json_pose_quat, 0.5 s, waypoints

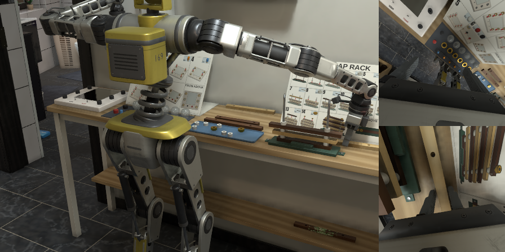R 371 -599 18, -1 21 -98, 100 3 0, 32. L 320 380 315, 0 0 -100, 48 -88 0, 110. Base. Camera -1189 -851 670, 80 47 -36, 50 -87 -4
{"right": {"position": [0.371, -0.599, 0.018], "rotation": [0.076, -0.691, -0.715, -0.070], "gripper": 0.032}, "left": {"position": [0.320, 0.380, 0.315], "rotation": [0.000, -0.969, -0.247, 0.002], "gripper": 0.110}, "base": [0.000, 0.000, 0.000]}

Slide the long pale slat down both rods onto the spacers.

{"right": {"position": [0.371, -0.598, 0.018], "rotation": [0.075, -0.691, -0.715, -0.070], "gripper": 0.012}}
